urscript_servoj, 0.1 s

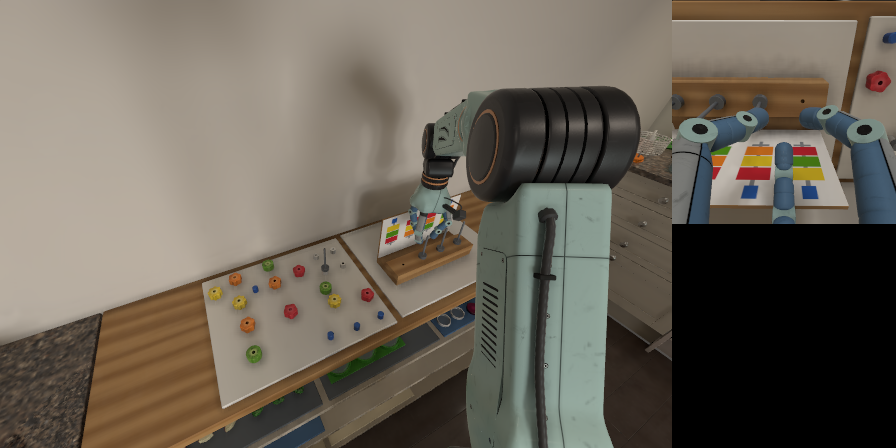R joints 33 25 88 1 64 -93, 435 -288 172, -5 -1 -100, 51 86 -3, 32, tips 0 -24 147, 21 12 147, -21 12 147. Torso joints 308. Base. Head -27 39. Camera 45 171 662, 69 -35 -63, -45 -89 0
servoj([0.5729, 0.4444, 1.5386, 0.0190, 1.1188, -1.6204])
rq_move(197)
set_thumb([0.000, -0.024, 0.147])
set_index([0.021, 0.012, 0.147])
set_middle([-0.021, 0.012, 0.147])
set_torso([0.308])
set_base([0.000, 0.000, 0.0000])
set_head([-0.4715, 0.6877])

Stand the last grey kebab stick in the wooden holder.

servoj([0.5088, 0.3571, 1.6211, 0.0264, 1.1243, -1.5605])
set_index([0.021, 0.012, 0.146])
set_base([0.000, 0.000, -0.0001])
